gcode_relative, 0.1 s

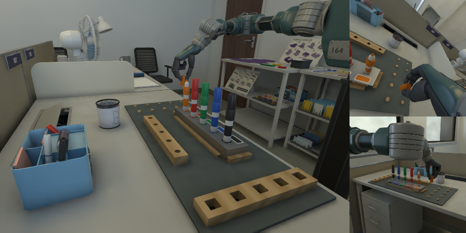R 456 -389 142, 0 0 -100, 97 -25 0, 12, tips 15 35 126, 22 62 124, 3 62 123, -10 40 66, -21 39 59. Base. Camera 840 393 304, -38 -85 -36, -92 40 3

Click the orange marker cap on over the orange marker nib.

G91 G1 X6.0 Y16.6 Z8.4 A0.0 B0.0 C0.0 S0.0
